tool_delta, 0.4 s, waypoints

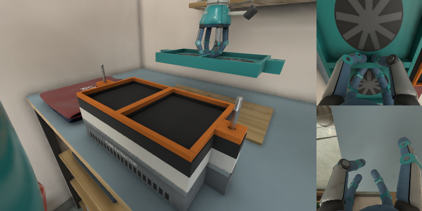R 313 20 43, 0 100 0, 100 0 10, 20, tips 0 -20 123, 75 0 122, 0 14 124, -32 0 123. L 161 65 479, -1 100 -1, 7 -1 -100, 17, tips 0 16 123, 16 0 122, 0 -15 122, -15 0 122. Base. Head 47 27. Camera 248, 0 45 89, 100 0 0

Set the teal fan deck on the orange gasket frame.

R500500500500500500501t500500500i500500500m500500500r500500500 L428563465500500500485t500482489i476500485m500525485r524500484 B500500500 E499500
